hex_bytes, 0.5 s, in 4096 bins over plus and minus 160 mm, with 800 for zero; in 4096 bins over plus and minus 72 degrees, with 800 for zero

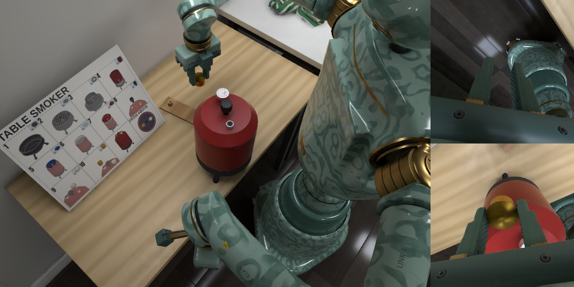R -39 696 633, -1 100 0, 82 1 58, 35. L -5 739 171, 1 100 -1, 10 1 100, 22. Base. Camera 1812, 1 86 51, 100 -1 0

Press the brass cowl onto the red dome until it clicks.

2B9786599800800800C52800800800800800800CC8800800800
